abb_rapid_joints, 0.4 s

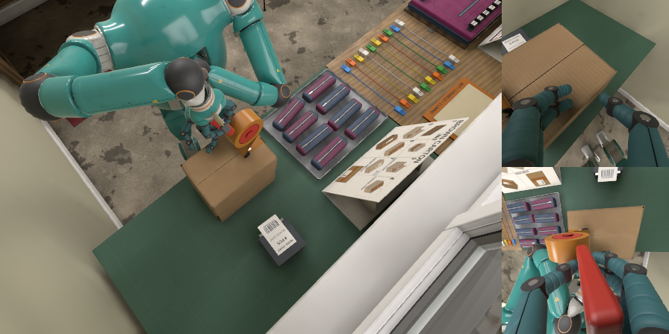R joints 131 49 -81 85 128 -88 144, 442 -8 420, -6 23 -97, 20 -95 -23, 16, tips 0 -17 144, 12 17 147, -12 17 147. L joints 67 16 -50 134 29 -112 145, 365 -72 215, 54 -37 -76, -58 -81 -2, 38, tips 0 29 145, 12 -28 146, -12 -26 145. Torso joints 459. Base. Camera 832 -116 1096, -34 16 -93, 47 88 -2
T_ROB_R: MoveAbsJ [130.6,49.3,-81.4,84.8,128.4,-88.2,144.0], vmax, fine, tool0;
T_ROB_R: g_MoveTo 16.3;
T_ROB_R: Set_thumb [0.0,-16.8,144.3];
T_ROB_R: Set_index [11.5,16.6,146.6];
T_ROB_R: Set_middle [-11.5,16.7,146.9];
T_ROB_L: MoveAbsJ [66.6,16.2,-49.8,134.1,28.6,-112.1,145.2], vmax, fine, tool0;
T_ROB_L: g_MoveTo 38.4;
T_ROB_L: Set_thumb [0.0,28.7,145.4];
T_ROB_L: Set_index [11.5,-27.7,146.3];
T_ROB_L: Set_middle [-11.5,-25.8,145.2];
Set_torso [459.0];
Set_base [0.0,0.0,0.0];

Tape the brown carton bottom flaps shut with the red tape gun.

T_ROB_R: MoveAbsJ [129.4,57.2,-82.4,86.2,128.2,-91.4,137.7], vmax, fine, tool0;
T_ROB_R: g_MoveTo 1.3;
T_ROB_R: Set_thumb [0.0,2.1,135.5];
T_ROB_R: Set_index [11.5,2.1,141.2];
T_ROB_R: Set_middle [-11.5,1.8,141.3];
T_ROB_L: MoveAbsJ [65.5,16.8,-50.1,133.6,28.4,-110.4,145.0], vmax, fine, tool0;
T_ROB_L: g_MoveTo 43.5;
T_ROB_L: Set_index [11.5,-27.4,146.2];
T_ROB_L: Set_middle [-11.5,-35.3,149.9];
Set_torso [457.7];
